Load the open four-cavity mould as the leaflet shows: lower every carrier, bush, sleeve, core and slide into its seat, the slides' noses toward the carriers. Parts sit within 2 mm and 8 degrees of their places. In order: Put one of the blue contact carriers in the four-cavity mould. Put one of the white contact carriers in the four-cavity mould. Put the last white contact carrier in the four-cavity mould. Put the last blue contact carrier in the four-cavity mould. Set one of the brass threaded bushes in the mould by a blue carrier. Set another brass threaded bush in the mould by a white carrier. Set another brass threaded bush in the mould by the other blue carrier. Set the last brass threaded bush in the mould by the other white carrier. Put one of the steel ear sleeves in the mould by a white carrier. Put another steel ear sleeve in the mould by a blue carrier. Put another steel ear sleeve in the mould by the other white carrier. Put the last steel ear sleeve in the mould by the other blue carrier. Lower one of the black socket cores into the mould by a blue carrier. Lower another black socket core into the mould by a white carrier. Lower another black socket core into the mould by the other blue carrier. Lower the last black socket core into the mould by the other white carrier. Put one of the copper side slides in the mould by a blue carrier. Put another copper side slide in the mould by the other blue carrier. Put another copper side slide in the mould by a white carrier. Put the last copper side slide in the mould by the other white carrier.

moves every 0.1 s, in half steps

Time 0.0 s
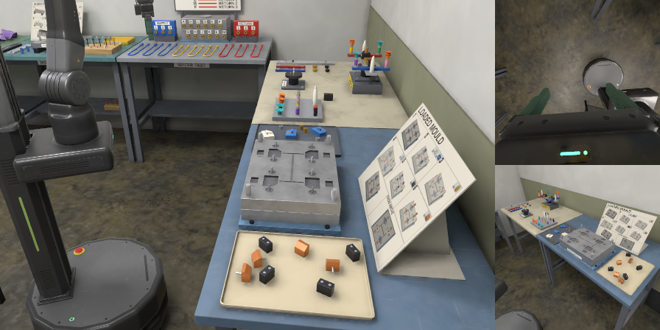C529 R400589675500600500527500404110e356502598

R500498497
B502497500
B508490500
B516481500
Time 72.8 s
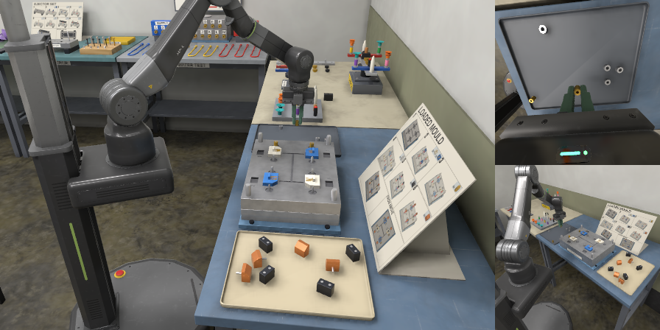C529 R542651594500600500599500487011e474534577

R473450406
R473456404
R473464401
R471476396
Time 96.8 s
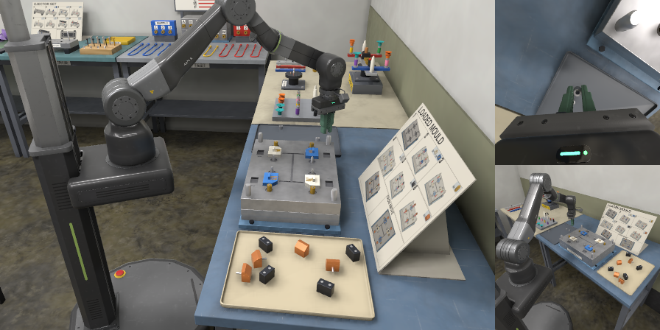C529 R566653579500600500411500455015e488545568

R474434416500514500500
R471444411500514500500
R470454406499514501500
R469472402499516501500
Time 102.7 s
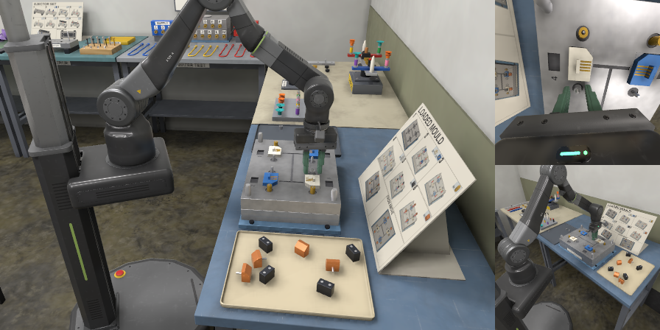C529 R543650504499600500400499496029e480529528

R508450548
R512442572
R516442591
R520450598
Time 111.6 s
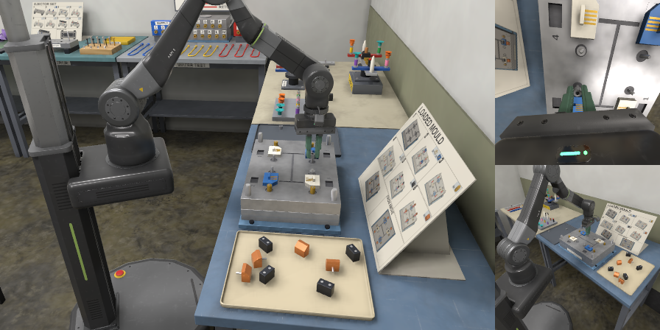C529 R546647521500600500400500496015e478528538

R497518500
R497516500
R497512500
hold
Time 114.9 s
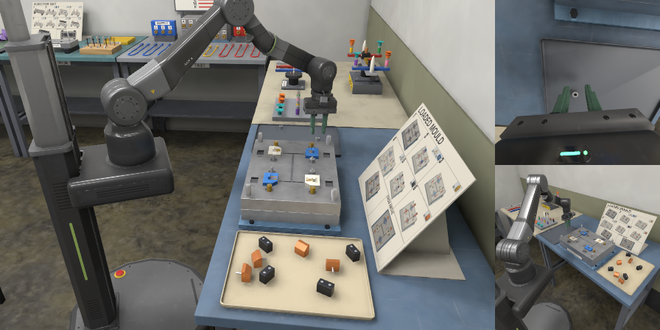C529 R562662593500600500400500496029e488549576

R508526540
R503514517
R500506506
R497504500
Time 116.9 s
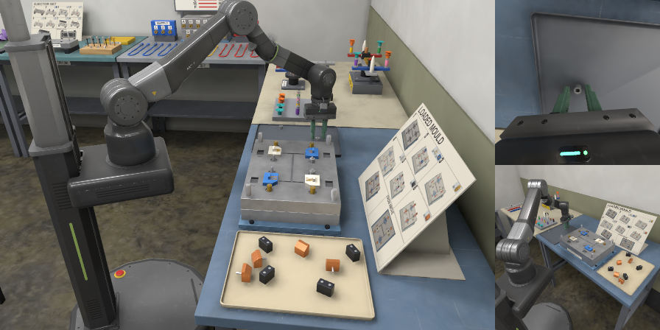C529 R563669598500600500400500496029e490556580

R499510499
R499506499
R499504499
hold
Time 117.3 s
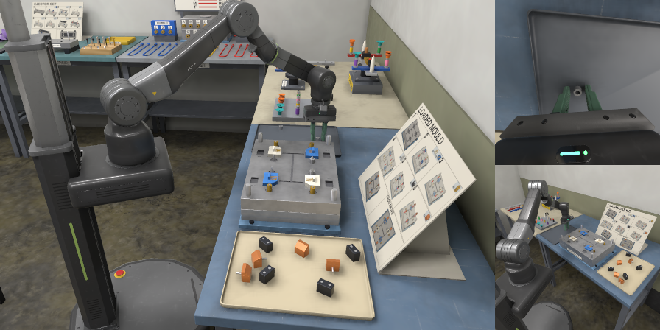C529 R563671598500600500400500496029e491557580

R499498499500500500471
hold
hold
hold
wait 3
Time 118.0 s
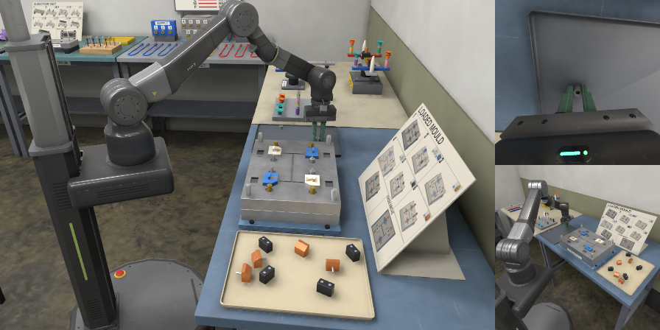C529 R563671598500600500400500496015e491557580

hold
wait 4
R493492493
R487482481
R475466460
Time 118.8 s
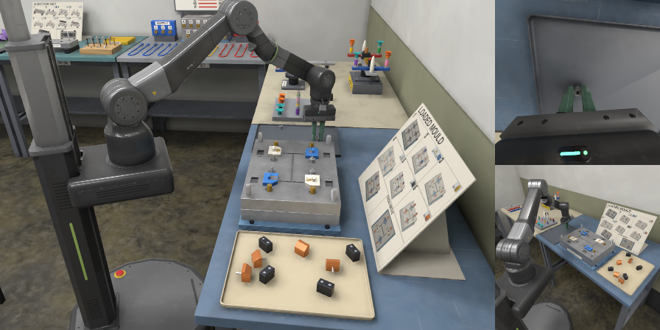C529 R562669597500600500400500496015e490554579

R463456439
R453450423
R449448419
R449444419
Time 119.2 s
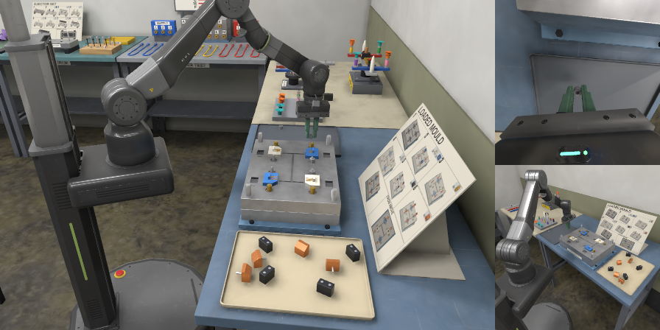C529 R552659582500600500400500496015e483540570

R449444419
R449446419
R447450417
R447456415
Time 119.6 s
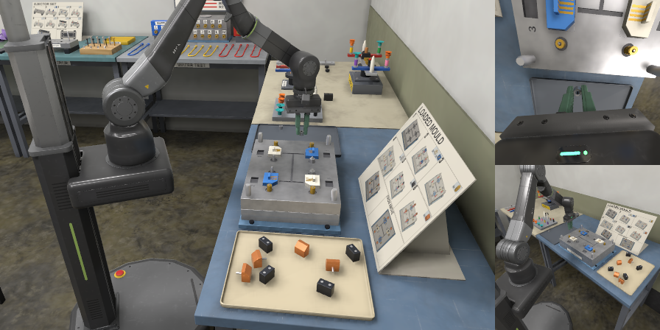C529 R541648564500600500400500496015e473526559

R444464412
R443476410
R442488409
R442496409
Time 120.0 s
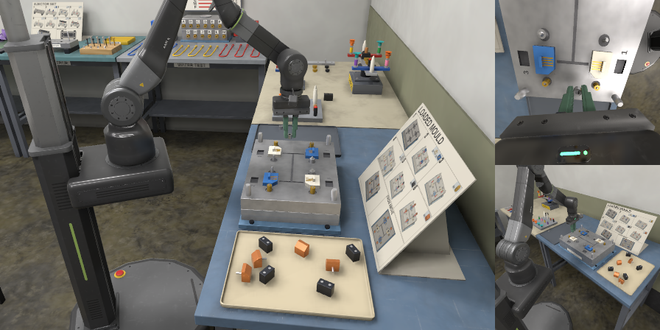C529 R529643545500600500400500496015e465518549

R443498410
R449502419
R458504434
R472506460
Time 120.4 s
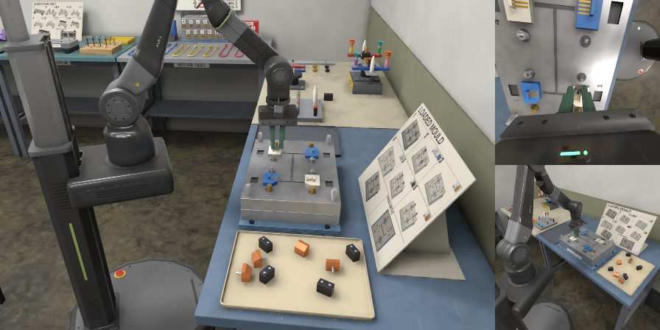C529 R519643527500600501400500496015e460514541

R485506481
R494504494
R499504499
hold
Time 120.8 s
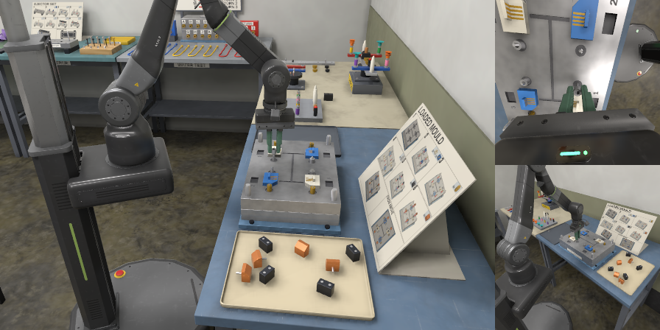C529 R517645525500600500400500496015e460514539

hold
hold
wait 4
R497500503
hold
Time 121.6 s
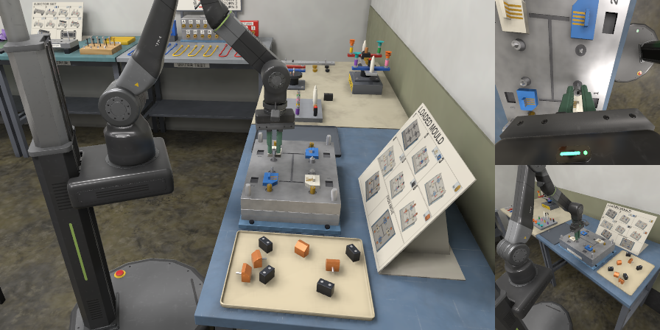C529 R517645525500600500400500496015e460514539

hold
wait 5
R497502500
R497504500
R499506499
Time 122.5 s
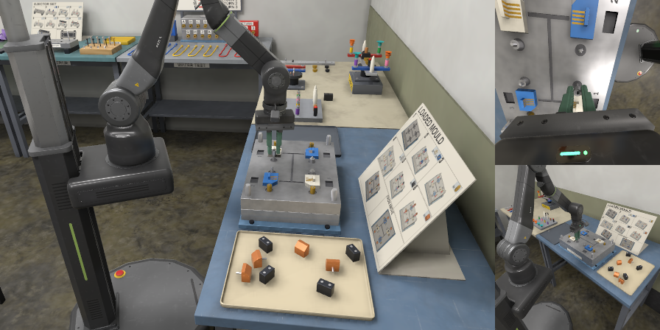C529 R517646525500600500400500496015e461515540

R497510500
R497514500
R499516501
R499516501
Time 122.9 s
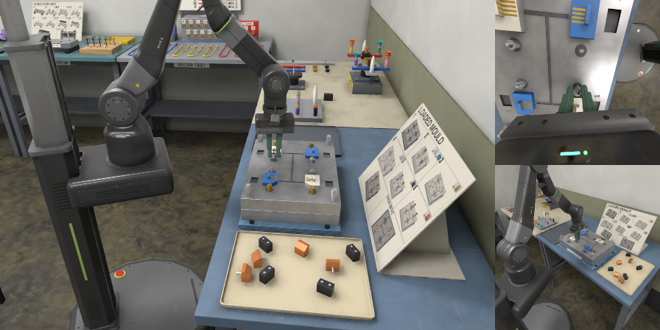C529 R517649525500600500400500496015e463516540

R497514500
R497512500
hold
hold
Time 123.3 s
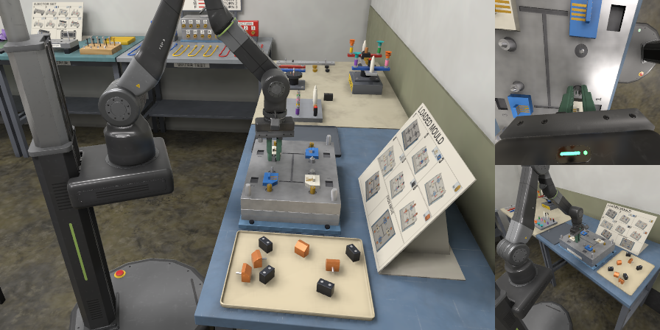C529 R517651525500600500400500496015e465517540

R497500500
hold
R497500500500500500514
hold
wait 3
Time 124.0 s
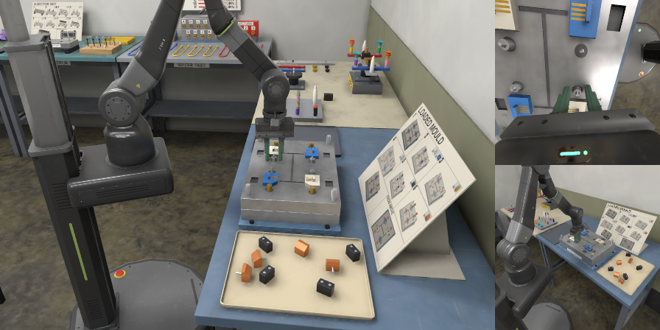C529 R517651525500600500400500496029e465517540

hold
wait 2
R500484508
R501470521
R504458550
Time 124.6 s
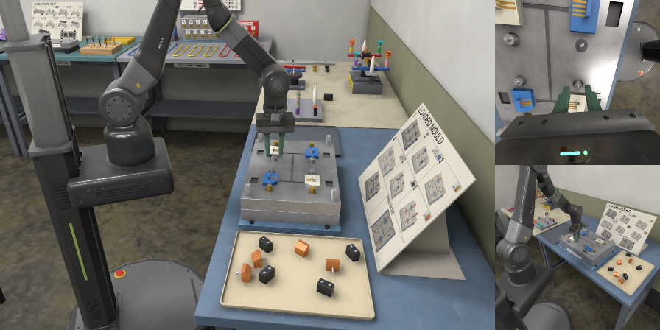C529 R517647528500600500400500496029e463516541

R508454576
R509464598
R512480606
R511500609
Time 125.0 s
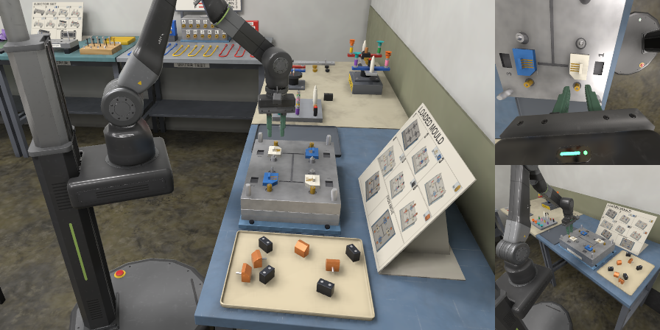C529 R520641550500600500400500496029e458514550

R513512610
R513522608
R512528606
R512534606
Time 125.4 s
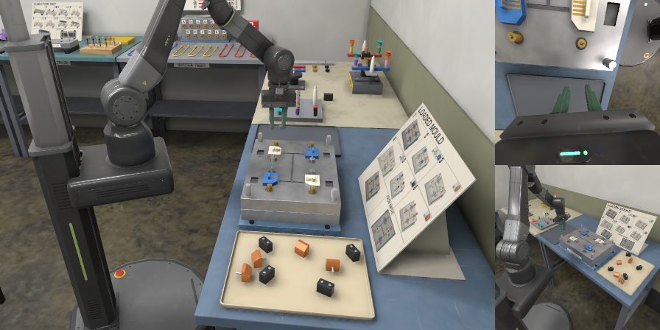C529 R523647573500600499400500496029e461518562

R513536605
R512538603
R510538602
R510538602
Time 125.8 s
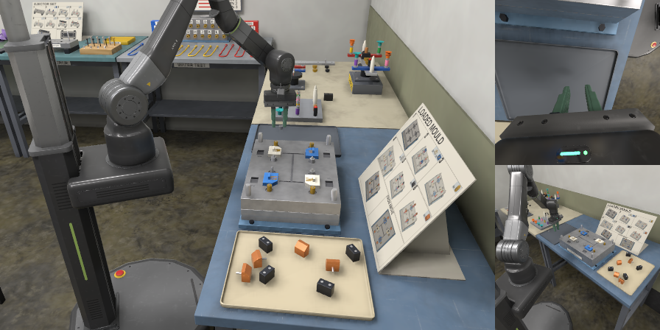C529 R526655596500600499400500496029e466527576

R513538602
R513536602
R512532601
R510526593
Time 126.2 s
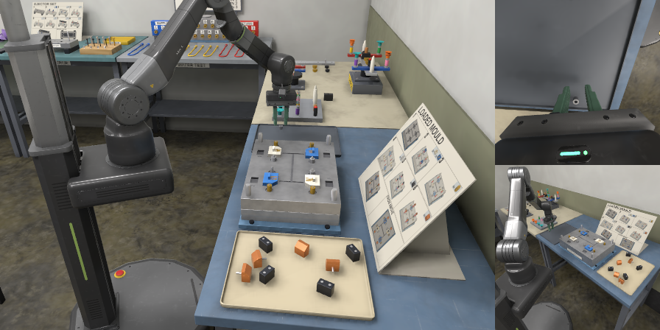C529 R529663618500600500400500496029e469537589

R509522578
R505514548
R501508518
R500504503
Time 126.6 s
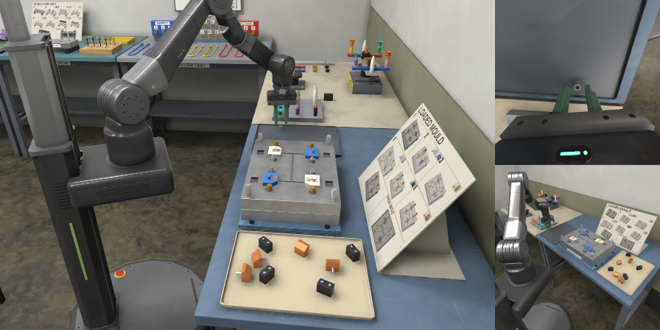C529 R530666628500600500400500496029e470544596

R500504500
R499502499
hold
hold
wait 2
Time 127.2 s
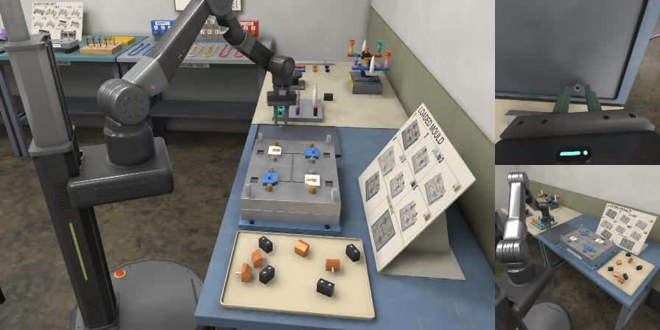C529 R530667628500600500400500496029e471544596

hold
R500498497
R500498494
hold
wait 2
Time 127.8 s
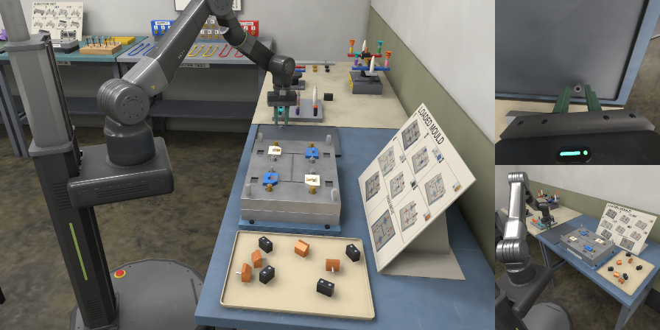C529 R530667627500600500400500496029e471544596

R499502499
R499506499
R499510499
R499510499
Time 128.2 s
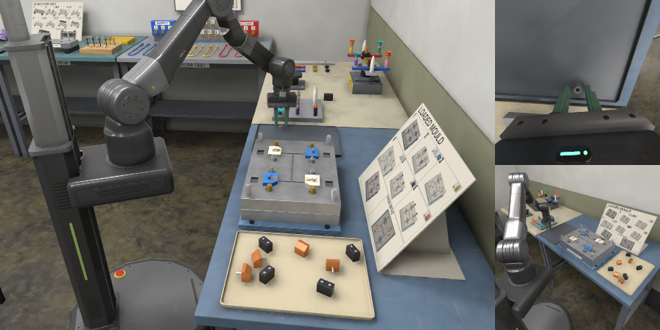C529 R530669627500600500400500496029e471545596

R499512499
R499512499
R499508499
hold
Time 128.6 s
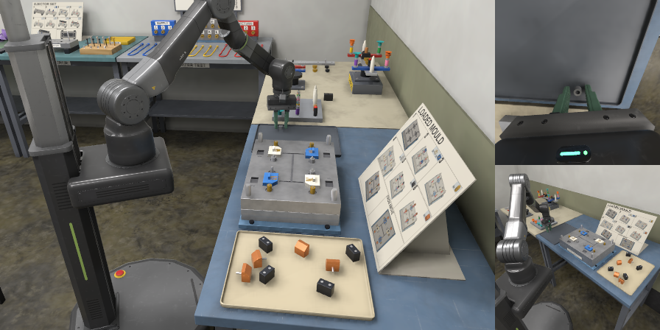C529 R530671628500600500400500496029e472547597

R500500497
R500500497500500500472
hold
hold
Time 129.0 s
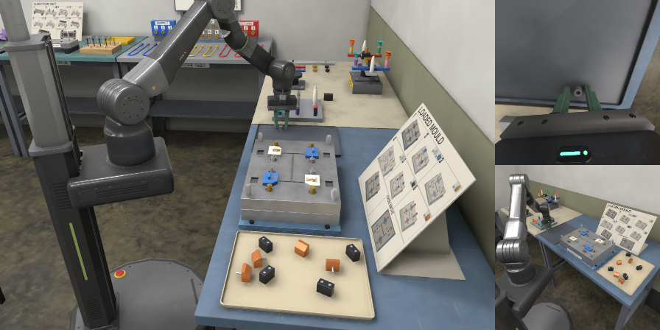C529 R531671627500600500400500496029e472547597

hold
hold
hold
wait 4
R497490491
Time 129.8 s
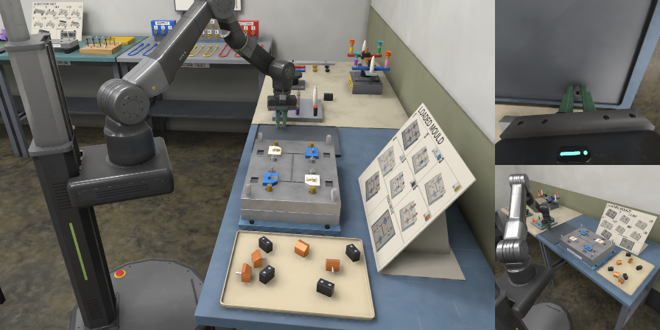C529 R531671627500600500400500496015e472547597

R496480479
R492466452
R490458426
R488450414
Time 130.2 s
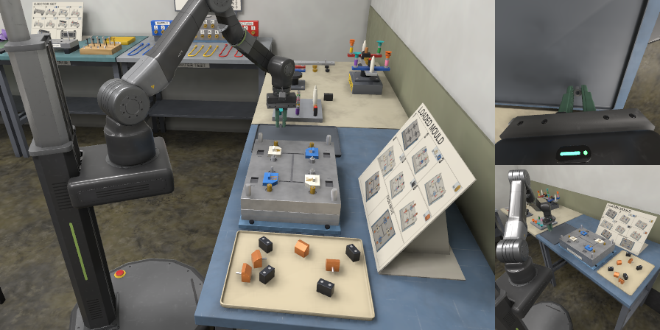C529 R529665618500600500400500496015e470539591

R487448407
R487446404
R488444405
R487446407
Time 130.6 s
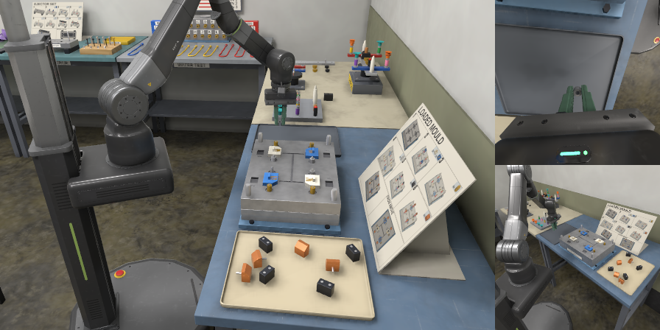C529 R527655601500600501400500496015e466527578

R486450405
R487456401
R487464398
R484476395
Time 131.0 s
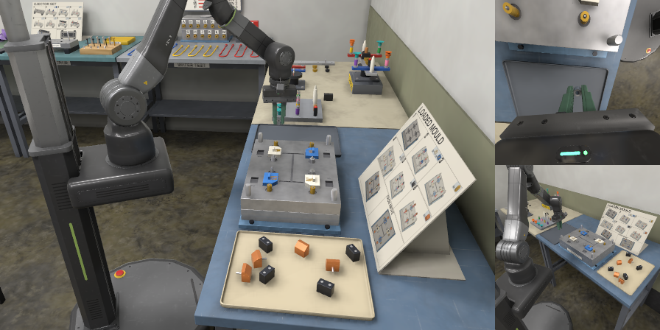C529 R524644577500600500400500496015e461518564

R484486395
R486494394
R484498392
R484500392
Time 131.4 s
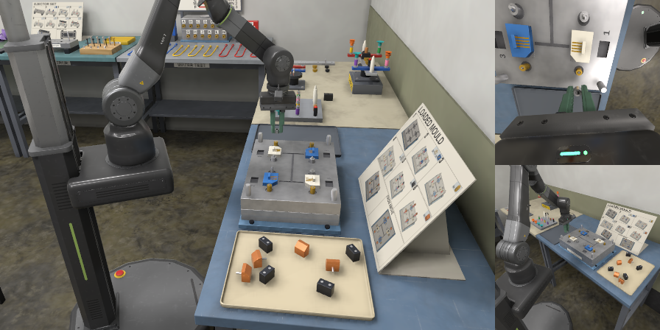C529 R521643554500600500400500496015e459515553

R484498392
R484498392
R486498394
R486500394
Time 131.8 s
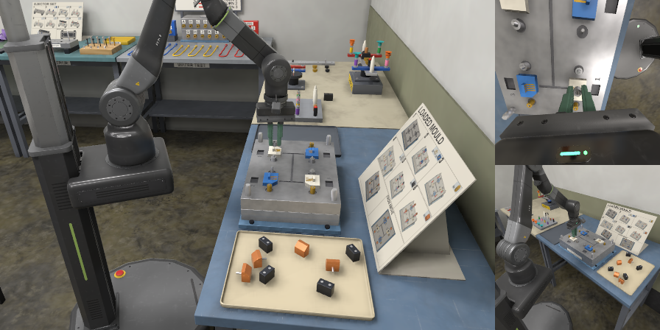C529 R518642530500600501400500496015e459513542

R486502397
R486506405
R488506422
R493506450
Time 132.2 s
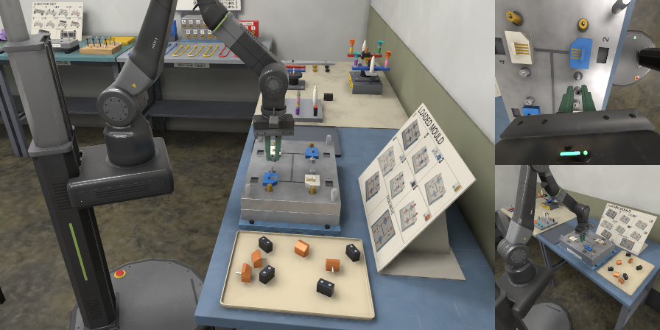C529 R515644512500600500400500496015e460514532

R496504476
R496504493
R497504500
hold
